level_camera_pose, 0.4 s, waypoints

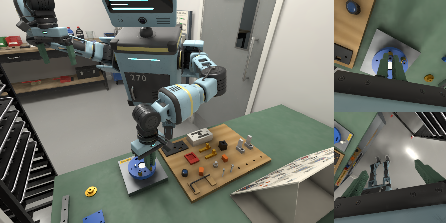R -428 193 693, 0 100 0, -98 0 19, 110. L -66 507 449, 0 100 0, -75 0 -66, 11. Base. Camera 603, 0 53 85, 100 0 0
R393548423500600500402500519110 L484627362500600500425500434011 B500500500

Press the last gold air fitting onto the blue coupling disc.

L484629362500600500425500434000
